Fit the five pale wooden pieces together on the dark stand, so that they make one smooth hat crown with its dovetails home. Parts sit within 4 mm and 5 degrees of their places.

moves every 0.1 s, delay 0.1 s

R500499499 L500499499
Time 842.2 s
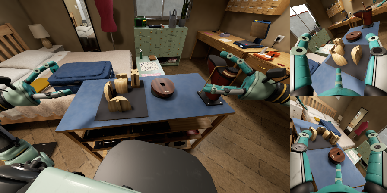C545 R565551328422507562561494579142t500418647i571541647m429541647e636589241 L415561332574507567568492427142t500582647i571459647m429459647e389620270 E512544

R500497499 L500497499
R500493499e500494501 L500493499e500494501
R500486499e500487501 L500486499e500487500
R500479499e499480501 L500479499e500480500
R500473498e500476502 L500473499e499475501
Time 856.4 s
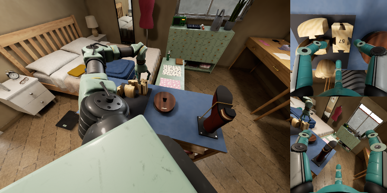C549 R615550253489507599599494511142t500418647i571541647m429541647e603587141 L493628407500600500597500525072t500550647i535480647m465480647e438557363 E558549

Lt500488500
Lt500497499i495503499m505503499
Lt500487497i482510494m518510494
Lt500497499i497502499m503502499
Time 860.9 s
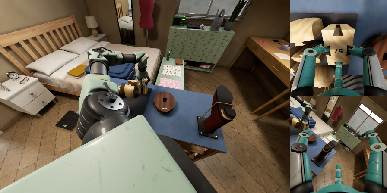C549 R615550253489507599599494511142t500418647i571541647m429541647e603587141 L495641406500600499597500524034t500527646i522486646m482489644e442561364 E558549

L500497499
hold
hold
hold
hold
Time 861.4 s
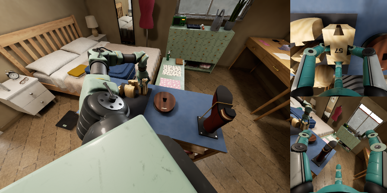C549 R615550253489507599599494511142t500418647i571541647m429541647e603587141 L495641406500600499597500524034t500527646i523487646m482489644e442561364 E558549

L500486498t500485494i483515491
L500473498500499500500
L502460496501489500500
L504454492500476500500
L507461489500461500500t500483493i481517488m514508493
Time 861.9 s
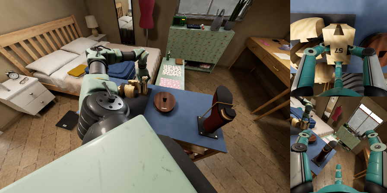C549 R615550253489507599599494511142t500418647i571541647m429541647e603587141 L495634406500600499596500527034t500527646i523487646m482489644e440559363 E558549

L509472487500449500500t500481492i478518487m516509492
L511484485500443501500t500479490i476520484m518510490
L512490485500440501500
L512493485499440501500i476519485m517510491
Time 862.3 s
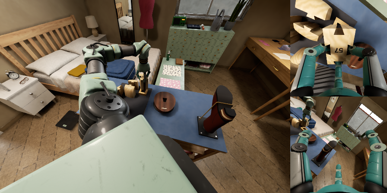C549 R615550253489507599599494511142t500418647i571541647m429541647e603587141 L498623402500600500567500574033t500527646i524487646m483489644e439557363 E558549

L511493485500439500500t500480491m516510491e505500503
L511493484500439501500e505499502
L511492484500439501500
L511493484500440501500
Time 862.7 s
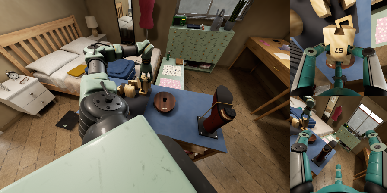C549 R615550253489507599599494511142t500418647i571541647m429541647e603587141 L502621397500600499499501600033t500527646i524487646m483489644e440557364 E558549

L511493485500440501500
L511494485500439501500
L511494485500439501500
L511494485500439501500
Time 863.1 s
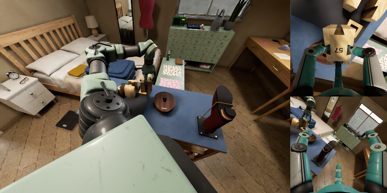C549 R615550253489507599599494511142t500418647i571541647m429541647e603587141 L506620392499600499432501573033t500527646i524487646m483489644e442558364 E558549

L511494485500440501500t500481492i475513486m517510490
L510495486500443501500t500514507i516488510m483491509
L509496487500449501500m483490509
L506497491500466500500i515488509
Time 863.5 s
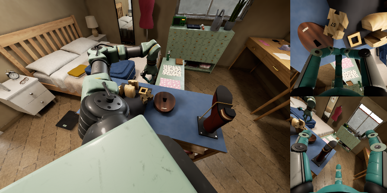C549 R615550253489507599599494511142t500418647i571541647m429541647e603587141 L510618387499600498400499509002t500512641i507500638m494496639e444559365 E558549

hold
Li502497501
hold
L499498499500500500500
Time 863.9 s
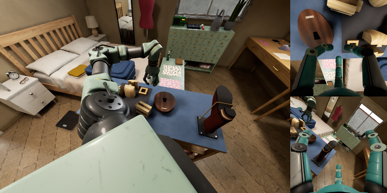C549 R615550253489507599599494511142t500418647i571541647m429541647e603587141 L512618385500600498402499479034t500525646i522488647m479488646e445560365 E558549

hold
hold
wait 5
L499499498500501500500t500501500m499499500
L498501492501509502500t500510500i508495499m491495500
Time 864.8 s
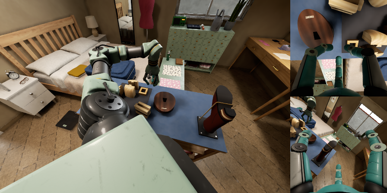C549 R615550253489507599599494511142t500418647i571541647m429541647e603587141 L512618385500600498402499479034t500525646i522488647m478488646e445560365 E558549

L497503484502520504500t500517500i515491499m485491500
L496506474503533507500i514492500
L494509467504543509500t500509500
L493512461503551512500
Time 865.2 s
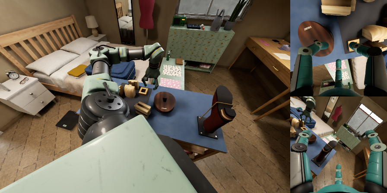C549 R615550253489507599599494511142t500418647i571541647m429541647e603587141 L511619380494600501400494506065t500541646i535480647m465480646e445560365 E558549

L493513459501555514500i501499500
L493513458499556517500
L493512457497556518500
L492512457495555519500
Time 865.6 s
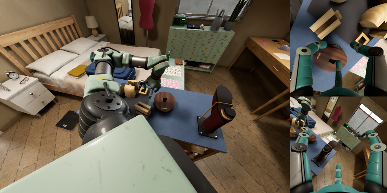C549 R615550253489507599599494511142t500418647i571541647m429541647e603587141 L508624366480597512428478566069t500542646i537479647m463479646e449562366 E558549

L492513459493553520500
L493513464492547519500e536500507
L495514470493538517500e537496507
L496514480495525511500e528496504
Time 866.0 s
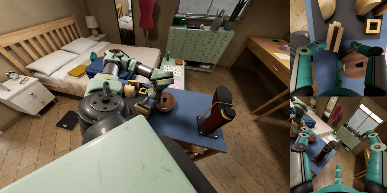C549 R615550253489507599599494511142t500418647i571541647m429541647e603587141 L505629352468593521487474596069t500542646i537479647m463479646e459564369 E558549

L497515488497514506500
L498512495
L498508498
hold
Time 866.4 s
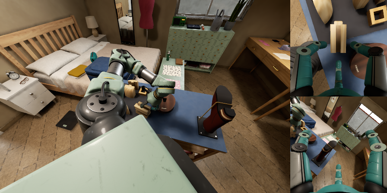C549 R615550253489507599599494511142t500418647i571541647m429541647e602587141 L504634348465591523506477597069t500542646i537479647m463479646e466564370 E558549

hold
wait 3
L499500500
hold
hold
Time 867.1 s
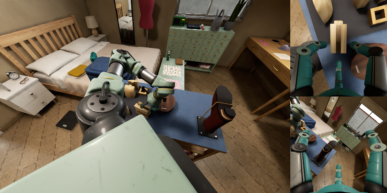C549 R615550253489507599599494511142t500418647i571541647m429541647e602587141 L504635348465591523506477597069t500542646i537479647m463479646e466565369 E558549

hold
Lm490494500
L499499499m482490500
Lm481489499
Lm481489497
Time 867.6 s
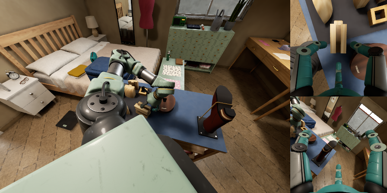C549 R615550253489507599599494511142t500418647i571541647m429541647e602587141 L504635349465591523506477597078t500542646i537479647m452472647e466565369 E558549

Lm481489495
Lm481489494
Lm482490493
Lm486492494
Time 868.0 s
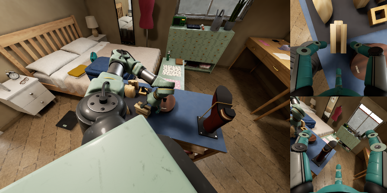C549 R615550253489507599599494511142t500418647i571541647m429541647e602587141 L504635348465591523506477597095t500543646i537479647m430459642e466565369 E558549

Lm489494495
Lm492495496
Lm493496497
Lm494496497
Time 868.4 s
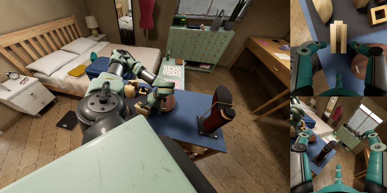C549 R615550253489507599599494511142t500418647i571541647m429541647e602587141 L504635348465591523506477597105t500542646i537479647m416452636e466565369 E558549

Lm494497497
L499500500m494497496
L499505500500500501500m494497496
L499511499m495497496
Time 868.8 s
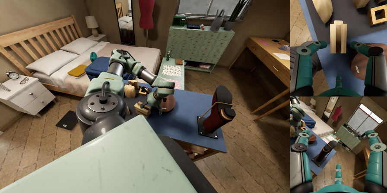C549 R615550253489507599599494511142t500418647i571541647m429541647e602587141 L504636349465591523506477597111t500542646i537479647m409447632e466565369 E558549

L499518499499500501500m495497496
L498524499499501500500
L498528500
L499530500
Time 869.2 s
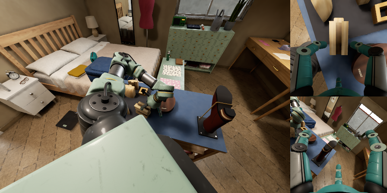C549 R615550253489507599599494511142t500418647i571541647m429541647e602587141 L504643348464590523507478597116t500543646i537479647m403444627e467568369 E558549

L499529500
L499527499
L499522499
L500517499
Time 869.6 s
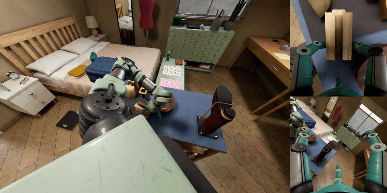C549 R615550253489507599599494511142t500418647i571541647m429541647e602587141 L504653349464591523507478597116t500543646i537479647m403444627e468574368 E558549

L500513499
L499510499
L499508500
L499506500
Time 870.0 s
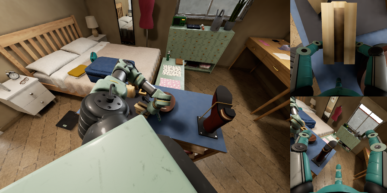C549 R615550253489507599599494511142t500418647i571541647m429541647e602587141 L504658348464591523507478597116t500543646i537479647m403444627e469577367 E558549

hold
hold
hold
Lt500503500i491505500
Lt500482500i492504503
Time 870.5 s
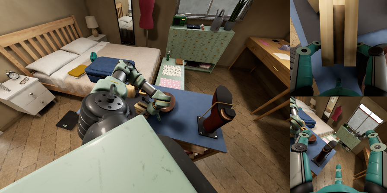C549 R615550253489507599599494511142t500418647i571541647m429541647e602587141 L504660349464591523507478597116t500543646i537479647m403444627e469578367 E558549

Lt500488503i483510495
Lt500476496i482510494
Lt500491499i482511494
Lt500483499i484511493
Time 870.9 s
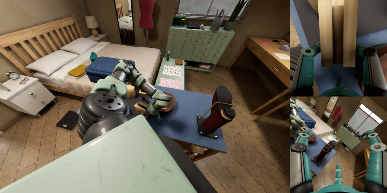C549 R615550253489507599599494511142t500418647i571541647m429541647e602587141 L504659349464591523507478597103t500532648i528482647m403444627e469578367 E558549

Lt500474491i484513494
Lt500470485i485513493
Lt500473486i485516493
Lt500479488i483520492
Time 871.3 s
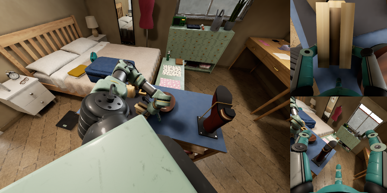C549 R615550253489507599599494511142t500418647i571541647m429541647e602587141 L504659349464590523507478597100t500524647i529476647m403444627e469578367 E558549

Lt500483491i480522492
Li480521492
Lt500483492i479521492
hold
L498497499498499497500
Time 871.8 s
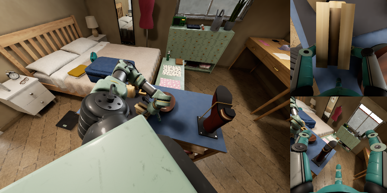C549 R615550253489507599599494511142t500418647i571541647m429541647e602588141 L504659349464591523507479597100t500524645i530476646m403444627e469578367 E558549

L498494500497499494500
L497489501494498490500
L497484502493498487500
L496481502491497485500
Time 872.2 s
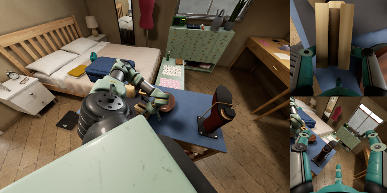C549 R615550253489507599599494511142t500418647i571541647m429541647e602587141 L504658349469593519505482598100t500523645i529475646m403444627e464576367 E558549

L496480502490497484500
L496479503490497484500
L495478503491498485500
L494477505493498488500
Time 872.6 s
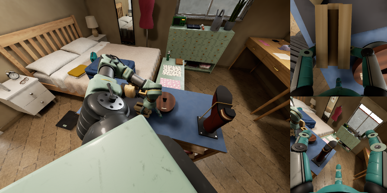C549 R615550253489507599599494511142t500418647i571541647m429541647e602587141 L503652349487599507499493600100t500523645i527474646m403444627e449568365 E558549

L493478506494499491500
L493479506495499492500
L492481506495500492500
L493484504494500490500
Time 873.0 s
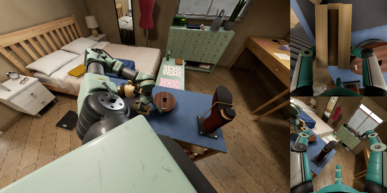C549 R615550253489507599599494511142t500418647i571541647m429541647e603587141 L502645351500600499497501600100t500523645i527474646m403444627e437560362 E558549

L495487503493500488500
L496491501493500489500
L497494501495500492500
L499496500497500495500
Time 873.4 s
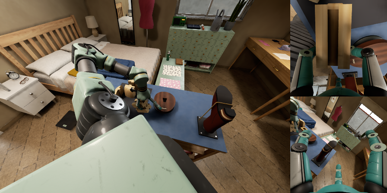C549 R615550253489507599599494511142t500418647i571541647m429541647e603588141 L500640352513599490498510600100t500523645i527474646m403444627e428553358 E558549

L500497500499500498500
hold
hold
hold
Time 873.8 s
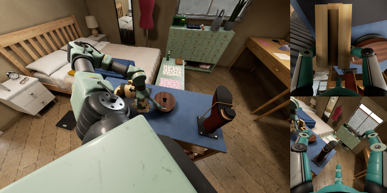C549 R615550253489507599599494511142t500418647i571541647m429541647e603588141 L500640353517598488499513599100t500523645i527474646m403444627e427552357 E558549

L496499503498504498500
L492500508496508496500
L486502515494514494500
L484504518492517492500
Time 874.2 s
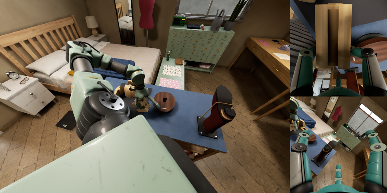C549 R615550253489507599599494511142t500418647i571541647m429541647e603588141 L499640354519597484505516599100t500523645i527474646m403444627e426551357 E558549

L485507518493516491500
L489509514495513492500
L493509508
L497508502499504498500
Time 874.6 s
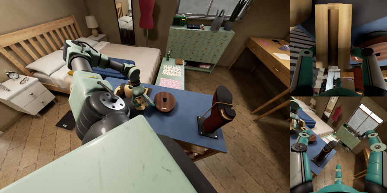C549 R615550253489507599599494511142t500418647i571541647m429541647e603588141 L495643360525593472525522594100t500523645i527474646m403444627e425550356 E558549

hold
hold
hold
hold
hold
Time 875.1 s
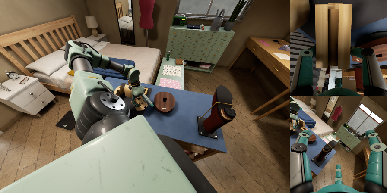C549 R615550253489507599599494511142t500418647i571541647m429541647e603588141 L494645360525592471527522594100t500523645i527474646m403444627e425551356 E558549

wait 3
L500498499
L500499499
L500500499
L499501499
L499502499
L499502499
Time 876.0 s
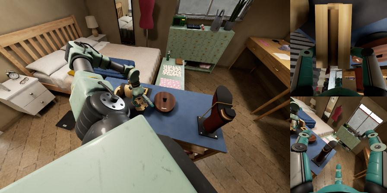C549 R615550253489507599599494511142t500418647i571541647m429541647e603588141 L494646360525592471527523594100t500523645i527474646m403444627e426551356 E558549

L500501499
L500501499
hold
L499498499
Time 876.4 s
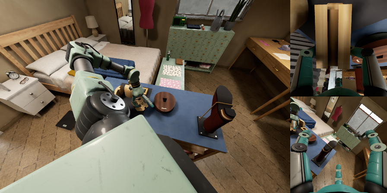C549 R615550253489507599599494511142t500418647i571541647m429541647e603588141 L494647360525592471527523594100t500523645i527474646m403444627e426552357 E558549

hold
hold
hold
hold
hold
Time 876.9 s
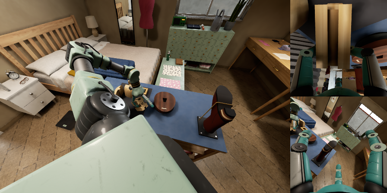C549 R615550253489507599599494511142t500418647i571541647m429541647e603588141 L494647360525592471527522594100t500523645i527474646m403444627e426552357 E558549

Lt500495497i492511498m502501502
Lt500515500i509495500m513507511
Lt500517499i513492499m517509514
Lt500518499i514491499m517510513
L500499499t500505501i509496500m517510511
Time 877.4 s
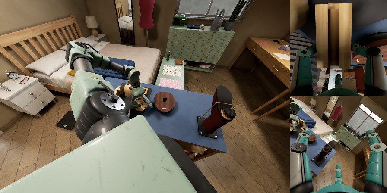C549 R615550253489507599599494511142t500418647i571541647m429541647e603588141 L494647360525592471527522594105t500537645i535470646m415451638e426552357 E558549

Lt500496502i501505501m513508507
Lt500492502i497509501m510506505
Li497509501m506503502
Li498506500m503502501
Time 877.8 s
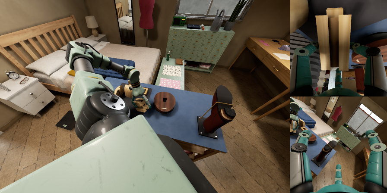C549 R615550253489507599599494511142t500418647i571541647m429541647e603588141 L494647360525592471527522594093t500536647i539473647m430460646e426552357 E558549

Lt500498499i497508499
Lt500494498i496509499
Lt500492497i494511498
Lt500490497i492510498
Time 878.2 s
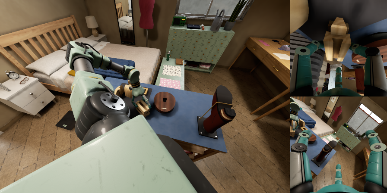C549 R615550253489507599599494511142t500418647i571541647m429541647e603588141 L494647360525592471527522594090t500535646i539477647m432461647e426552357 E558549

Lt500488497i489511497
Lt500505500i498505499m504502500
Lt500523500i503503500
Lt500525500i507500500m504502500
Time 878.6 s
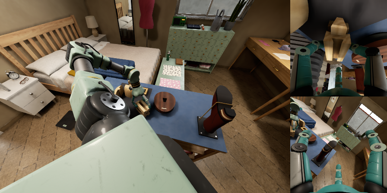C549 R615550253489507599599494511142t500418647i571541647m429541647e603588141 L494647360525592471527523594090t500537646i539478647m434462647e426552357 E558549

Lt500526498i511495500m505503500
Lt500506499i507493500m505503500
Lt500495500i501496500m505503499
Lt500490501
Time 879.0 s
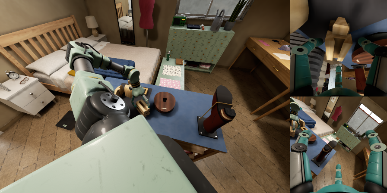C549 R615550253489507599599494511142t500418647i571541647m429541647e603588141 L494647360525592471527522594108t500561645i548475647m440465647e426552357 E558549

Li497500500
hold
hold
L501499495503501503500t500499500
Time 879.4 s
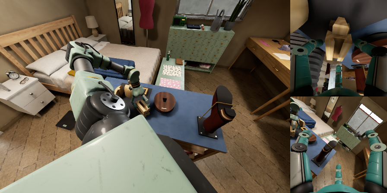C549 R615550253489507599599494511142t500418647i571541647m429541647e603588141 L494647360525592471527522594099t500553646i546474647m442467646e426552357 E558549

L503499492506501505500
L506499488511502508500
L509500486514503511500
L511500483517503513500
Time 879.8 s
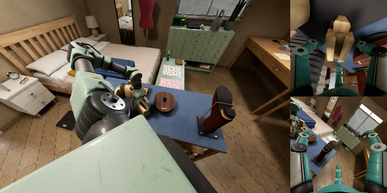C549 R615550253489507599599494511142t500418647i571541647m429541647e603588141 L495647358518596478527516595098t500552646i545474647m442467646e427552357 E558549

L512501482518503514500
L512503482519503514500
L512505483518504514500
L512507483518504514500
